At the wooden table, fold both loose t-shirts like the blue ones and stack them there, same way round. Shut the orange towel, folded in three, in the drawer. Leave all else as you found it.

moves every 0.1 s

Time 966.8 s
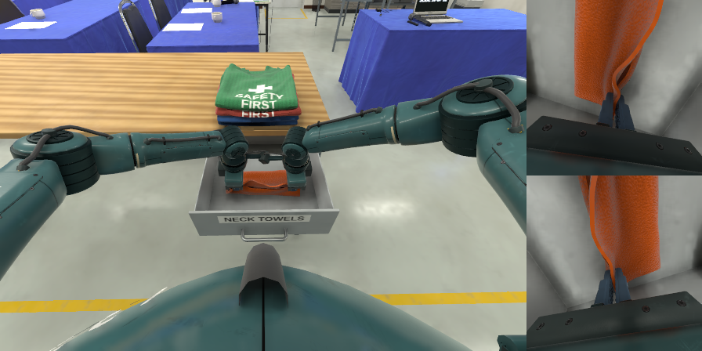C548 R521631361506598519498481598006e573538315 L478633360493598518502519402006e422556311 E500548

L500500501501500501500
hold
hold
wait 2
R501501499
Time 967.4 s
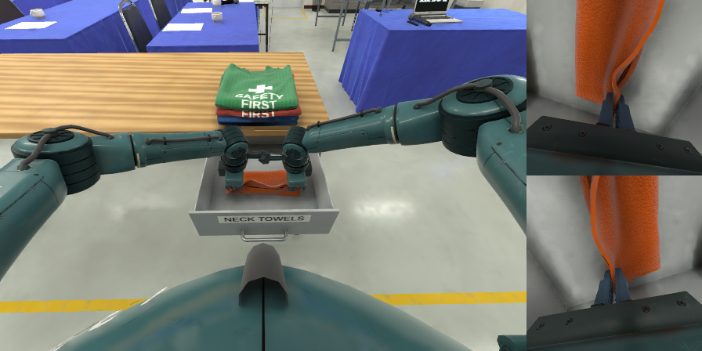C548 R521631361506598519498481598006e572538315 L478633361492598519502519402006e422556311 E500548

R501502498 L500501499
R501502497 L500503497
R500502497500500499500 L499503497
R500503497 L499503498500500499500
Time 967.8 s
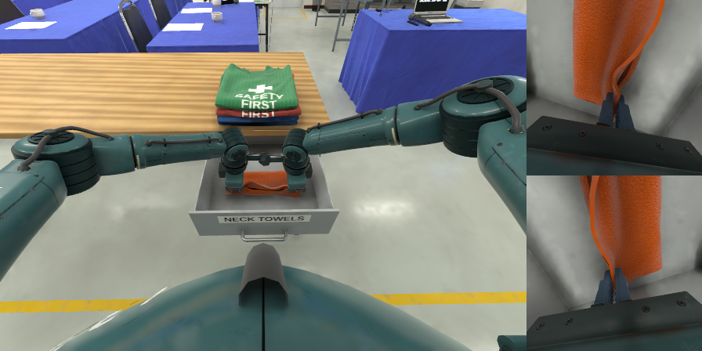C548 R522632360506598519498481598006e573539315 L478634360492598519502519402006e422556311 E500548

R500503496 L500503498
R501503496 L500502497
R501502497 L500502497
R501502497 L500503497
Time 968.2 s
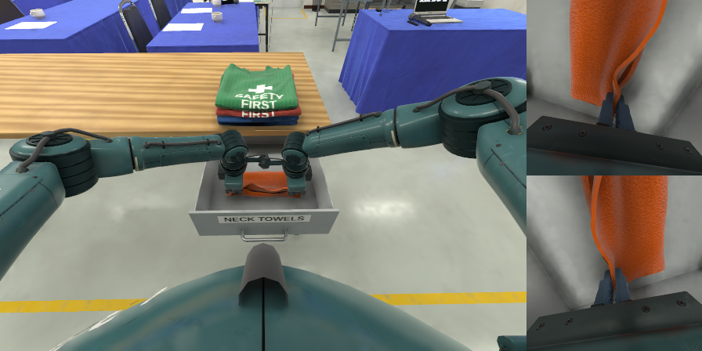C548 R522633358506598519498481598006e573539315 L478635359493598519502519402006e421557310 E500548

R501503496 L500503497
hold
R500501499 L499501499
hold
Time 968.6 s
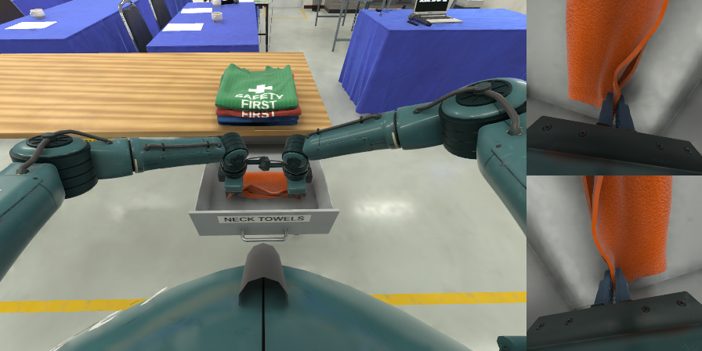C548 R522634357506598519498481598006e573539315 L478636358493598519502519402006e421557310 E500548

hold
hold
R500500499499501499510 L500500499499499500505
R500500497498501499509 L500500498498499500509
R500500497498500500500 L501500497498500500500
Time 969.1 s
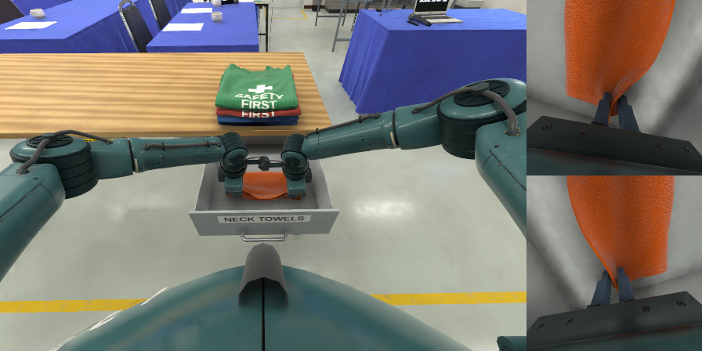C548 R522634357507598518498482598015e573539315 L478636357493598517503517402015e421557310 E500548

R500499497498500500508 L501500497498500500507
R500499497498500500500 L501500496498500500500
R499500497498500500509 L500500496498500500508
R499500497497500500500 L500500497498500500500
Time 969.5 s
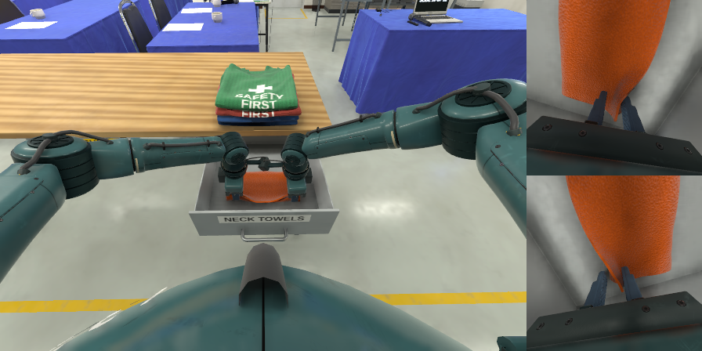C548 R522634355507599515498485599030e573540315 L478636356493599514503515401031e421558310 E500548

R500500498 L500500497498500500500
R500500499499500500500
L500500499499500500500
L500500500
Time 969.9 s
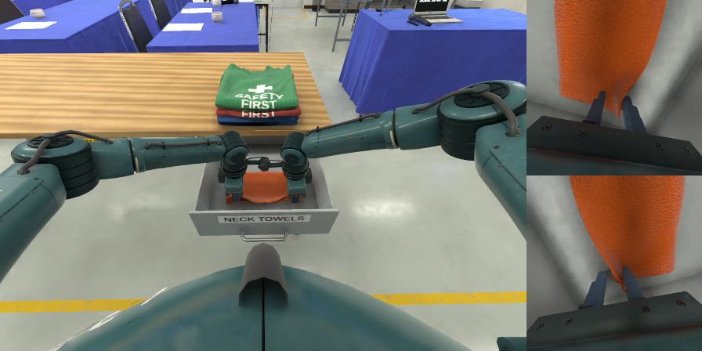C548 R522634355507599512498488599030e573540315 L478636355493599512503512401030e421558310 E500548

hold
hold
hold
R500499496496500500500 L500500496497500500500
R500499492492500500503 L500499492493501500500
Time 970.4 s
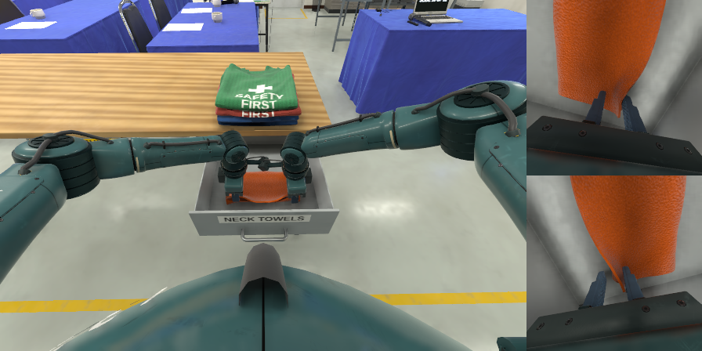C548 R522634354507599510498490599030e573540315 L478636354493599510503510401030e421558310 E500548

R500498491491500501500 L501498490491501500500
R500497490492500501500 L501497490491500500500
R501495489492500500500 L500495488491500500500
R500494488491500500500 L500493487492500500500
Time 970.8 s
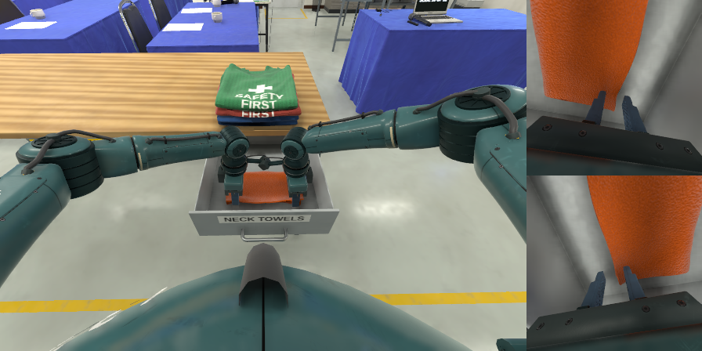C548 R522632350507600498498503600033e573541314 L478635349493600497502497400030e422558311 E500548

R500491492494500500500 L500491492495500500500
R500489497 L500488497
R500486500500500501500e502489500 L500485500500500499500e496490502
R500484501 L500483500
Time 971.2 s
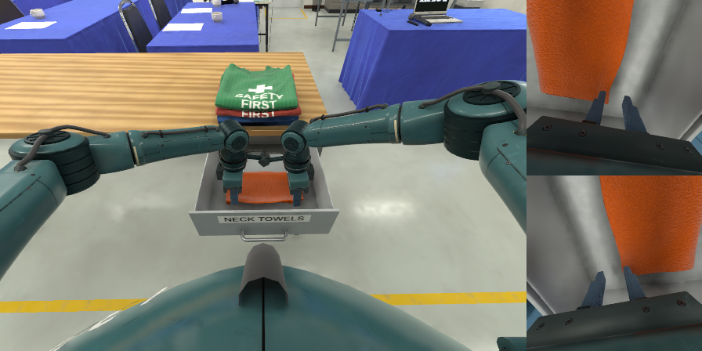C548 R522627347506600492498508600033e574539314 L478630347493600493502493400030e421555311 E500548

R500482501 L500483500
R500483501501500501500 L500483500501500499500
R500484500 L500483500
R501484500501500501500 L500484499501500499500
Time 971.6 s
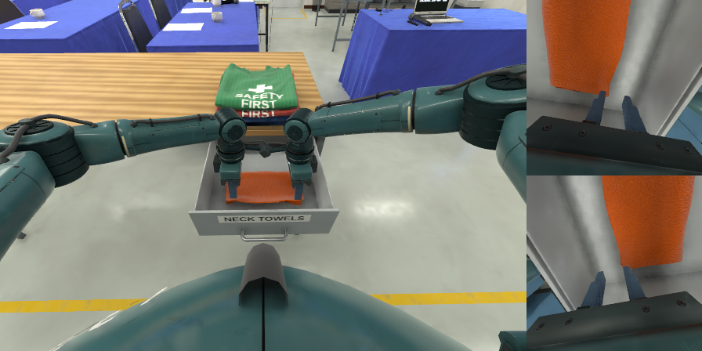C548 R522620348505600493498507600033e577534314 L478622347495600494502494400030e419551311 E500548

R501484500502500501500 L499484499501500499500
R501485500502500501500 L498484499502500499500
R501485499501500501500 L498484498502500499500
R502485499501500501500 L498485498501500499500
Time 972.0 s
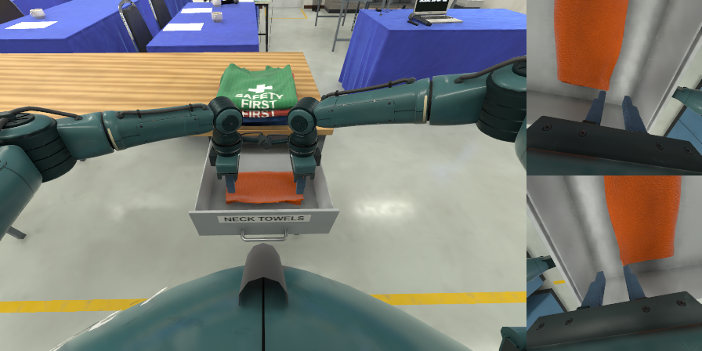C548 R522614348504600496498504600033e580530312 L478616347496600496502496400030e415548310 E500548

R503484499502500501500e508488496 L498484498501500499500
R503485498501500501500e507488496 L497484498501500499500
R503485499501500502500e507489496 L497485498502500499500
R503485499e509491495 L497485497
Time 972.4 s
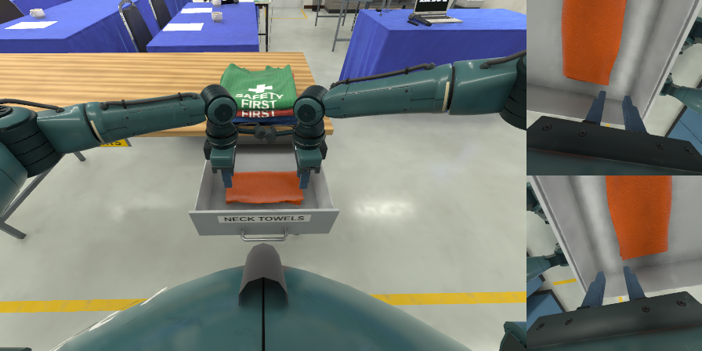C548 R524606347501600498497502600033e584525311 L477608346498600499502499400030e412545310 E500548

R504484498501500501500 L496484497501500499500
R504485498502501501500 L496486497501500499500
R502491499 L498491498501500499500
R501498499500500500500
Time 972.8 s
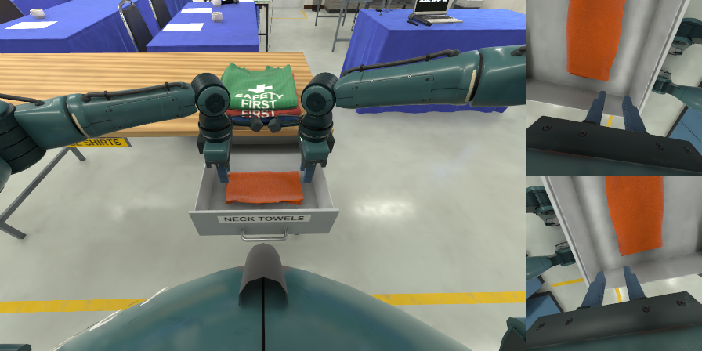C548 R525600346500600500498500600033e587522309 L475602345499600500502500400030e409543309 E500548

hold
R500500500
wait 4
R499500501
hold
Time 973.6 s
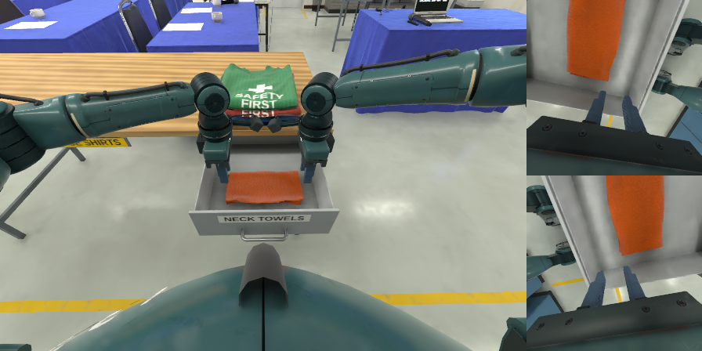C548 R525600346500600500498500600033e587522309 L475602345500600500502500400030e409543309 E500548

R500500500
hold
R502497497500500500504 L502498494502500500495e497494499
R504492491 L505495483505500500500
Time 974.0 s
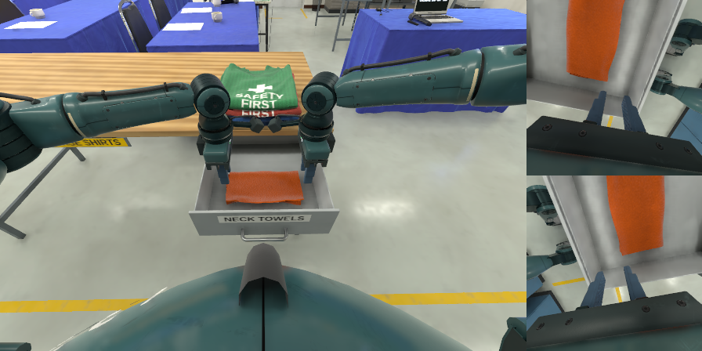C548 R526599345500600500498500600037e587522308 L476602343500600502502502400025e409542308 E500548

R505487486500500500507 L506493475507500501490
R506486485 L506494473508500500500
R507487485500500500505 L506497475509500500494
R507487485 L506499476509500500500
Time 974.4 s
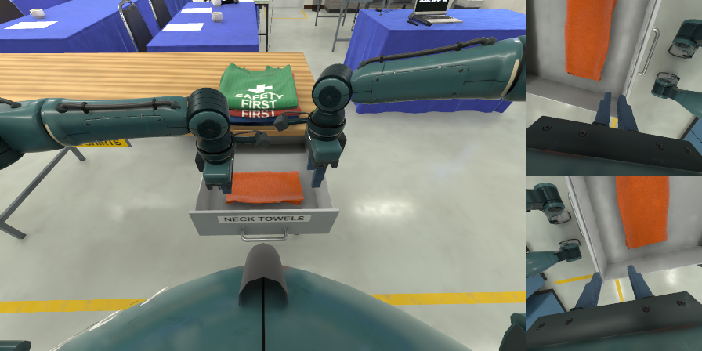C548 R528593339500600500498500600047e592518305 L479599332500599516502516401013e406540307 E500548

R507488486500500500505 L506503475509500501496
R507488486 L506507475511500501500
R508488486499500500505e509490491 L506512475512500500500
R508488486 L506516476512500500500
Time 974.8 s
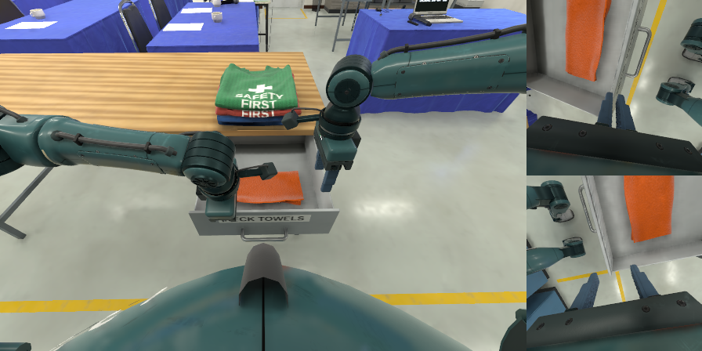C548 R532588332500600500498500600057e597515301 L482603320499595532502532405008e407542307 E500548

R508489487500500500505 L505518482512500501492
R508490488 L505520490511500501500
R508491489500500500504 L504521496510500500500
R507492489 L503524499509500500500
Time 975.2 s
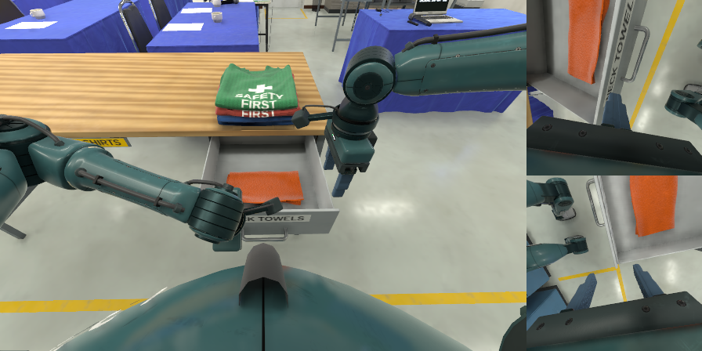C548 R535584327500600501498499600066e602513297 L484612316499588547502547412000e412549309 E500548

R507492490499500500504 L503527503508500500500
R507493491 L503530507508500500500
R506495494 L502524507506500500500
R503498497 L500511504e504504500
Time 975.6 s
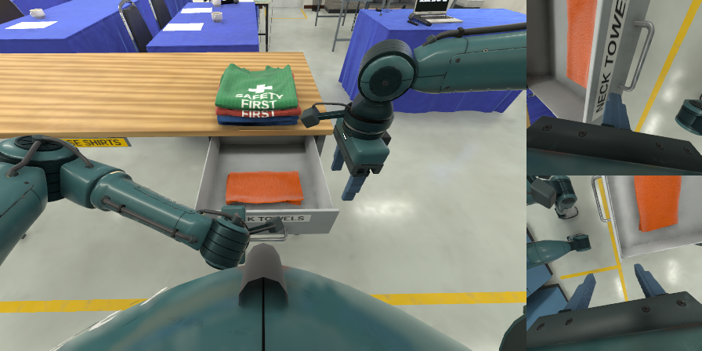C548 R538581324499600500498500600070e606512294 L485623318499583556502556417000e415557309 E500548

hold
hold
hold
L500502503501500500500
L501504507
